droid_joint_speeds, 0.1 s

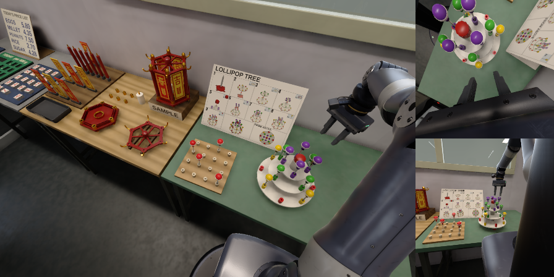R joints 5 39 69 5 79 -144, 552 -23 241, -12 10 -99, 68 74 -1, 41. Torso joints 539. Base. Camera 9 184 757, 55 26 -80, 42 -91 0

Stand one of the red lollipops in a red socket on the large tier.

[-0.46, 0.03, -0.09, 0.05, 0.09, 0.26, 0.63, 0.000, 0.000, 0.000, 0.00]
